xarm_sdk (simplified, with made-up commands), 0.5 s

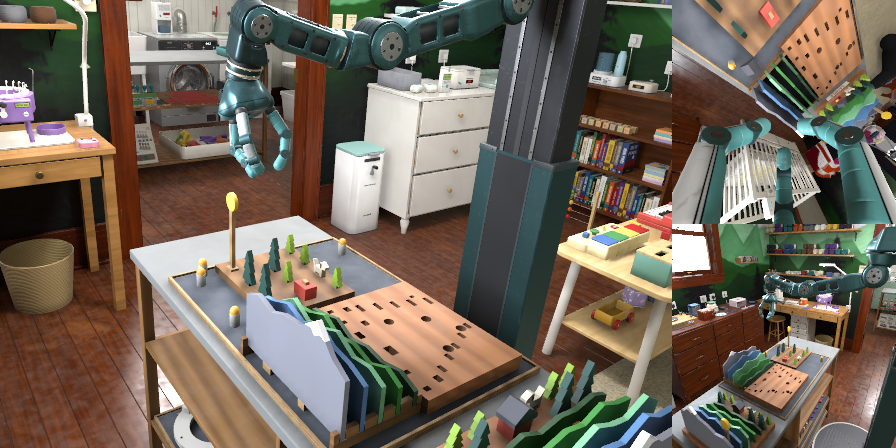R 674 22 341, -6 46 -89, -27 85 46, 37, tips 0 -27 153, 23 13 152, -23 14 153. Base. Camera 1149 875 645, -56 -74 -39, -81 58 6
arm.set_servo_cartesian([674.1, 21.9, 340.7, 152.9, 3.9, -164.4])
arm.set_gripper_position(215)
arm.move_thumb(0.0, -27.0, 152.9)
arm.move_index(23.2, 13.4, 152.5)
arm.move_middle(-23.5, 13.5, 152.5)
base.move(0.0, 0.0, 0.0)

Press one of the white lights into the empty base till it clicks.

arm.set_servo_cartesian([674.5, 21.9, 285.5, 152.9, 3.9, -164.4])
arm.set_gripper_position(216)
arm.move_index(23.3, 13.7, 152.5)
arm.move_middle(-23.4, 13.8, 152.6)
base.move(0.2, 0.0, 0.0)
